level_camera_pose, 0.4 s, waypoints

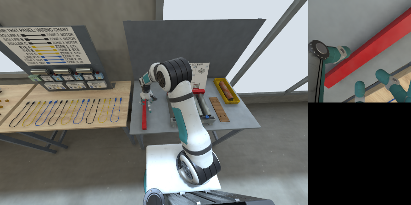R -62 747 565, 0 100 0, -100 0 3, 55, tips 0 -36 146, 112 -36 129, 21 29 146, -21 29 146, -112 -37 129. Base. Camera 886, 0 80 60, 100 0 0
R484687391500600500400500503055t500500500i500500500m500500500r500500500l500500500 B500500500

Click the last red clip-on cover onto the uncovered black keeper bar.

R475696387499600500400500495056i500500501l501500501
